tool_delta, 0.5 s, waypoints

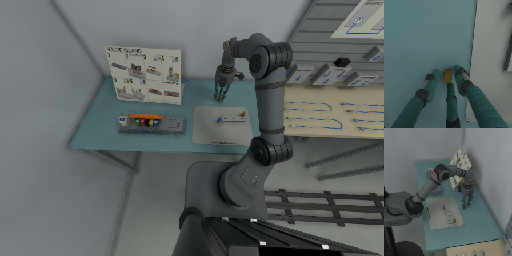R 175 614 573, 0 100 0, 65 0 -76, 34. Base. Camera 646, 0 87 49, 100 0 0

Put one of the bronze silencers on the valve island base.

R500500500500500500478 B500500500
